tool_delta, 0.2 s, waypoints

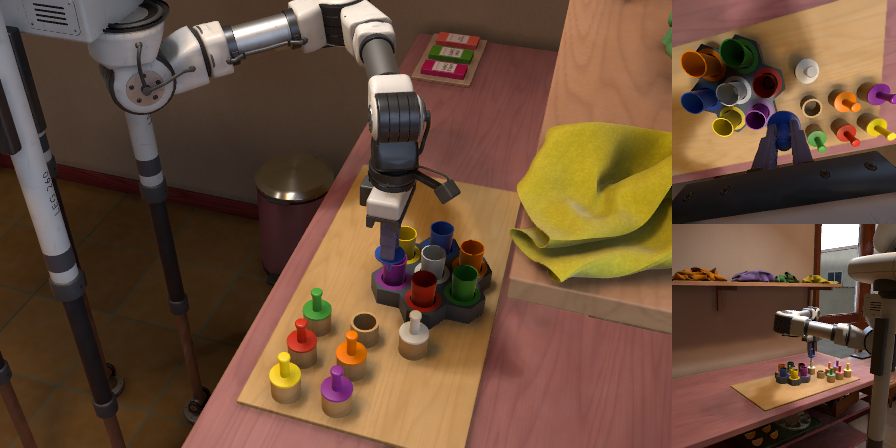R 80 730 859, 1 100 -1, -31 0 -95, 17. Base. Camera 888, 0 62 78, 100 0 0

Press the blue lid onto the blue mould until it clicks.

R519448492500500500497 B500500500
